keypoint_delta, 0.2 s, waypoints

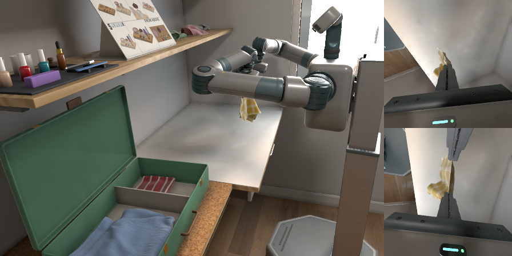R 295 458 1662, -22 97 11, -86 -25 45, 2. L 243 459 1558, -4 90 44, -86 -25 44, 2. Base. Camera 738, -2 38 93, 100 7 0

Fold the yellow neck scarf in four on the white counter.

R537502523505501499512505494 L542503520510503496503500500 B500500500
